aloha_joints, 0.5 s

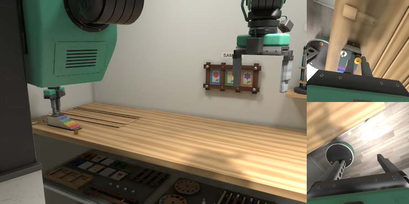R joints -1 125 -20 132 -73 53 -151, 362 -449 321, 0 0 -100, 0 -100 0, 110. L joints 45 104 -96 110 80 -39 -53, 253 623 77, 1 0 -100, 90 44 1, 19. Torso joints 822. Base. Camera -257 -757 424, 64 73 -22, 75 -66 -1
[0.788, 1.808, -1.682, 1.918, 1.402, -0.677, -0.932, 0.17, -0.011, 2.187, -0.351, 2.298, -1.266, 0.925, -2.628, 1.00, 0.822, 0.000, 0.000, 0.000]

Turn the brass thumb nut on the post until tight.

[0.724, 1.806, -1.628, 1.920, 1.405, -0.669, -2.112, 0.10, -0.006, 2.189, -0.351, 2.298, -1.261, 0.928, -2.630, 1.00, 0.820, 0.000, 0.000, 0.000]
